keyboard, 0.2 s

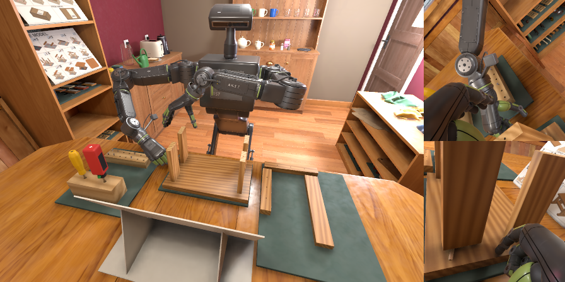R -195 587 717, 40 90 17, 61 -13 -78, 45, tips 13 6 122, 15 88 122, 7 44 74, -10 40 66, -21 39 60. L -127 406 735, -1 100 -8, 97 0 -23, 96, tips 15 12 123, 21 -104 125, 4 -106 126, -13 -106 122, -28 -101 104. Base. Camera 1397, 0 56 83, 100 0 0

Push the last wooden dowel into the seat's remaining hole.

R> x2 L> f6 x17 thumb 0 -12 1 index 0 13 0 middle 0 12 -1 ring 0 11 -1 little 0 13 7
